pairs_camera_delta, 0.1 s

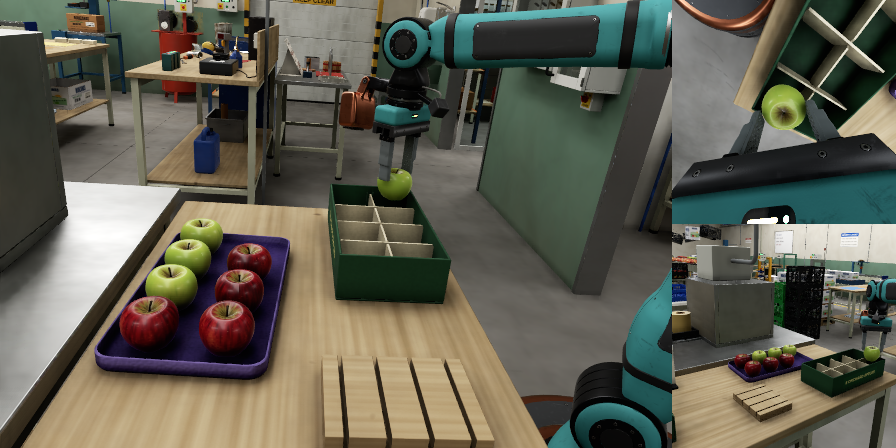R 112 -99 931, -8 92 39, -68 23 -69, 59. Camera 1238, 8 -92 -39

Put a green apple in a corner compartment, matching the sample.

position x=-2 y=+29 z=+13 grip=-2
